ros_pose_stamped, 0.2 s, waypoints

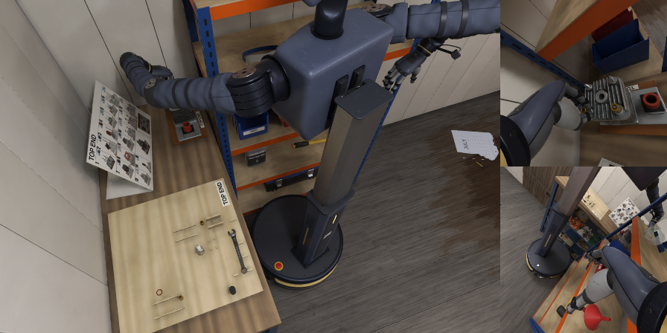R 17 -467 242, 0 0 -100, 13 99 0, 96, tips 15 -12 123, 21 106 124, 4 106 125, -13 107 122, -28 104 102. L 642 270 188, 3 1 -100, -10 99 1, 4, tips 18 -36 124, 24 -53 125, 6 -57 125, -10 -41 58, -21 -41 52. Base. Camera -429 560 1135, 47 -30 -83, -59 -81 -4
right_pose: {position: {x: 0.0168, y: -0.4670, z: 0.2416}, orientation: {x: -0.066, y: -0.998, z: -0.002, w: 0.001}}
right_gripper: {position: 0.0960}
right_thumb: {thumb_x: 0.0150, thumb_y: -0.0120, thumb_z: 0.1231}
right_index: {index_x: 0.0211, index_y: 0.1057, index_z: 0.1242}
right_middle: {middle_x: 0.0040, middle_y: 0.1062, middle_z: 0.1253}
right_ring: {ring_x: -0.0125, ring_y: 0.1067, ring_z: 0.1216}
right_little: {little_x: -0.0281, little_y: 0.1044, little_z: 0.1022}
left_pose: {position: {x: 0.6418, y: 0.2700, z: 0.1882}, orientation: {x: -0.051, y: 0.999, z: 0.005, w: 0.018}}
left_gripper: {position: 0.0038}
left_thumb: {thumb_x: 0.0184, thumb_y: -0.0363, thumb_z: 0.1239}
left_index: {index_x: 0.0236, index_y: -0.0531, index_z: 0.1249}
left_middle: {middle_x: 0.0061, middle_y: -0.0569, middle_z: 0.1246}
left_ring: {ring_x: -0.0097, ring_y: -0.0408, ring_z: 0.0576}
left_little: {little_x: -0.0215, little_y: -0.0406, little_z: 0.0525}
base: {forward: 0.0000, left: 0.0000, turn_left: 0.000}

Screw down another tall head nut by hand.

right_pose: {position: {x: 0.0176, y: -0.4662, z: 0.2414}, orientation: {x: -0.064, y: -0.998, z: -0.002, w: 0.001}}
right_thumb: {thumb_x: 0.0149, thumb_y: -0.0119, thumb_z: 0.1231}
right_index: {index_x: 0.0211, index_y: 0.1056, index_z: 0.1243}
right_middle: {middle_x: 0.0039, middle_y: 0.1062, middle_z: 0.1253}
right_ring: {ring_x: -0.0126, ring_y: 0.1067, ring_z: 0.1216}
left_pose: {position: {x: 0.6423, y: 0.2707, z: 0.1882}, orientation: {x: -0.054, y: 0.998, z: 0.004, w: 0.017}}
left_gripper: {position: 0.0000}
left_thumb: {thumb_x: 0.0144, thumb_y: -0.0503, thumb_z: 0.1179}
left_index: {index_x: 0.0216, index_y: -0.0452, index_z: 0.1220}
left_middle: {middle_x: 0.0061, middle_y: -0.0519, middle_z: 0.1216}
left_ring: {ring_x: -0.0098, ring_y: -0.0406, ring_z: 0.0579}
left_little: {little_x: -0.0214, little_y: -0.0415, little_z: 0.0506}
base: {forward: 0.0001, left: 0.0000, turn_left: -0.001}
